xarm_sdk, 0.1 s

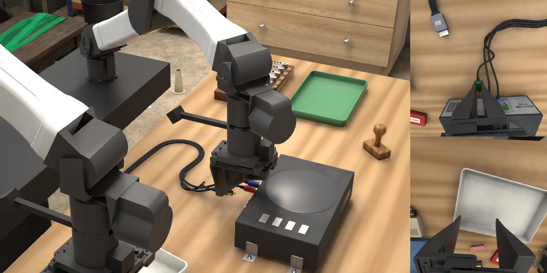R 398 -305 880, -5 1 -100, 7 100 0, 75. L 464 46 840, 4 -4 -100, 0 100 -4, 10. Camera 844 -843 1545, -36 77 -53, 91 42 0
right.set_servo_cartesian([397.6, -305.3, 880.3, 179.8, -3.1, 176.0])
right.set_gripper_position(850)
left.set_servo_cartesian([463.6, 46.1, 840.4, -177.8, 2.6, 179.9])
left.set_gripper_position(108)

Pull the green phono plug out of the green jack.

right.set_servo_cartesian([397.7, -305.4, 880.3, 179.8, -3.1, 176.0])
left.set_servo_cartesian([460.6, 47.7, 837.0, -178.1, 1.9, 179.8])
left.set_gripper_position(0)
